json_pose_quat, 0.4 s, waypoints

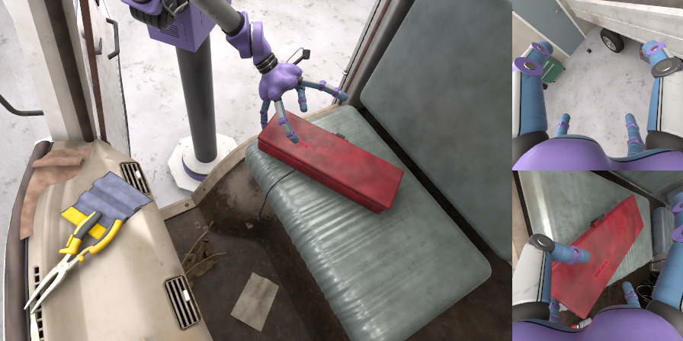R 555 -339 123, 72 -12 -68, -1 -99 16, 109, tips 0 -31 163, 140 0 161, 0 97 179, -141 -3 160. L 472 685 491, 73 42 -54, 58 -80 15, 195, tips 0 110 179, 110 0 179, 0 -110 179, -110 0 179. Camera 580 -965 817, -11 49 -86, 93 35 8
{"right": {"position": [0.555, -0.339, 0.123], "rotation": [0.076, 0.917, 0.027, 0.391], "gripper": 0.109, "thumb": [0.000, -0.031, 0.163], "index": [0.140, 0.000, 0.161], "middle": [0.000, 0.097, 0.179], "ring": [-0.141, -0.003, 0.160]}, "left": {"position": [0.472, 0.685, 0.491], "rotation": [0.080, -0.824, -0.303, -0.471], "gripper": 0.195, "thumb": [0.000, 0.110, 0.179], "index": [0.110, 0.000, 0.179], "middle": [0.000, -0.110, 0.179], "ring": [-0.110, 0.000, 0.179]}}

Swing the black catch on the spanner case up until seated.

{"right": {"position": [0.563, -0.306, 0.128], "rotation": [0.036, 0.902, 0.087, 0.421], "index": [0.140, 0.000, 0.160], "ring": [-0.136, 0.005, 0.163]}, "left": {"position": [0.473, 0.685, 0.491]}}
